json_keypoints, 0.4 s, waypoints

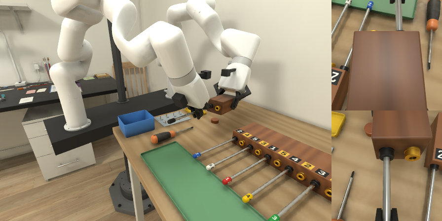R 608 -55 135, -5 51 -86, 100 9 -1, 7. L 607 119 123, 5 -57 -82, -100 -9 0, 60. Camera 954 -467 371, -72 57 -40, 63 77 -3
{"right": {"points": [614.3, -116.0, 237.9, 594.5, -56.4, 134.7, 621.1, -54.0, 134.5]}, "left": {"points": [600.7, 187.6, 222.0, 567.2, 115.9, 123.5, 646.5, 123.0, 123.4]}}

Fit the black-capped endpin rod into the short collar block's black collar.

{"right": {"points": [610.2, -82.4, 234.9, 594.2, -22.1, 131.9, 614.1, -20.3, 131.8]}, "left": {"points": [600.7, 188.1, 222.7, 577.0, 116.9, 124.3, 636.7, 122.4, 124.3]}}
